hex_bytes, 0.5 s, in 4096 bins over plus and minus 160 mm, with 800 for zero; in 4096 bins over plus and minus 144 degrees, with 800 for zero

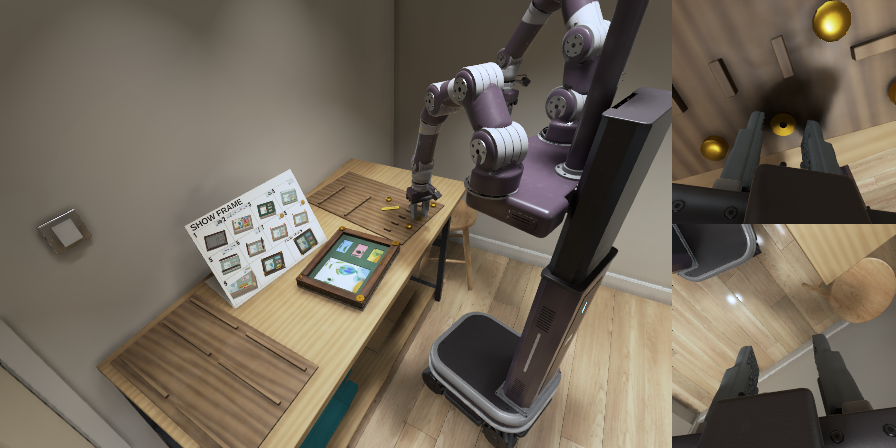R 547 553 1287, -1 100 0, -48 -1 87, 50. L 247 838 1141, 0 100 0, 95 0 30, 36. Base. Camera 870, -6 60 80, 100 9 0

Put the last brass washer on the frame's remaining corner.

80080080080080080076A8027FE88B8008008009EE800800800
